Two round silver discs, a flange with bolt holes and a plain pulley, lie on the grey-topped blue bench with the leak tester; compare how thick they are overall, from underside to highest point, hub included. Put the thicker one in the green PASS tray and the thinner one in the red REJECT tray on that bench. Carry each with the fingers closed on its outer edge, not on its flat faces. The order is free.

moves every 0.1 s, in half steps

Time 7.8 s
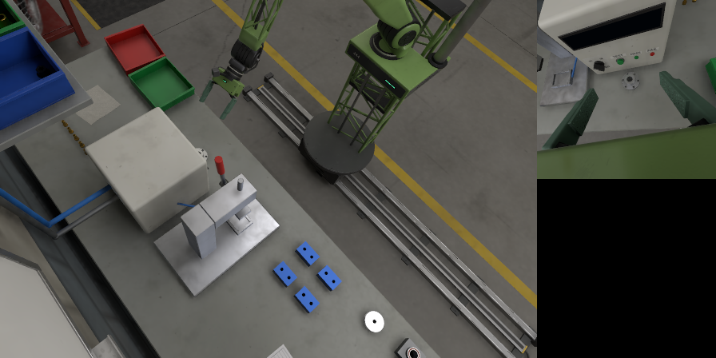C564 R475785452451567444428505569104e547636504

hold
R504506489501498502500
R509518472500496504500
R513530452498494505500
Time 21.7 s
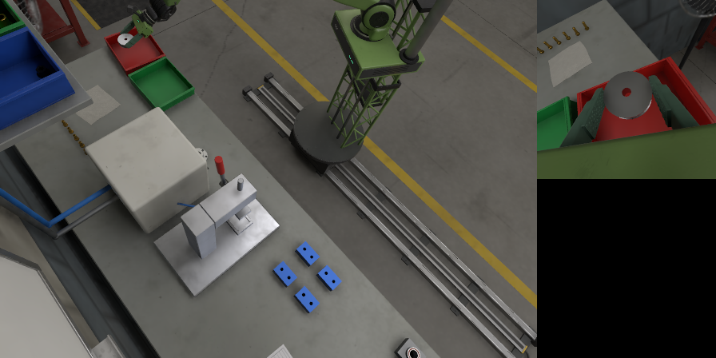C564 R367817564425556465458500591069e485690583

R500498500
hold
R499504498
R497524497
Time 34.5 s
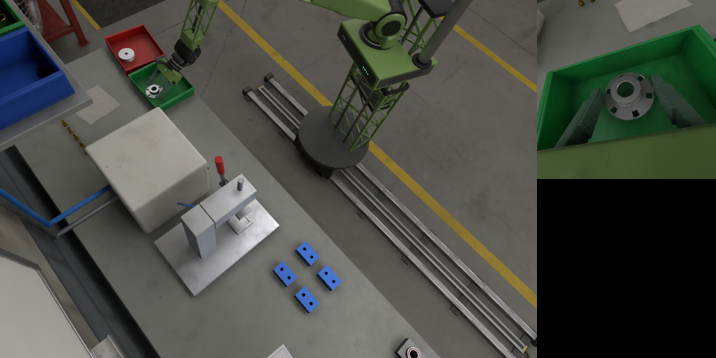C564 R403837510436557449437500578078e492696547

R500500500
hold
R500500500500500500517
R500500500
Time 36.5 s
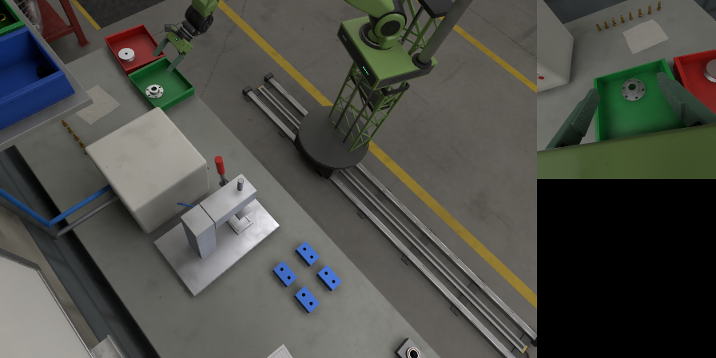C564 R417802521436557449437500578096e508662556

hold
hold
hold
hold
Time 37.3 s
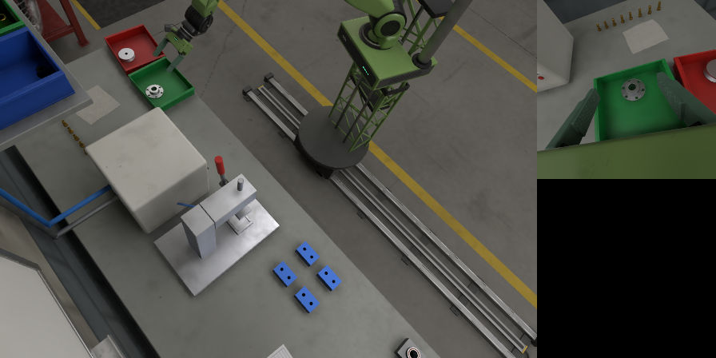C564 R417802521436557449437500578096e508662556

done
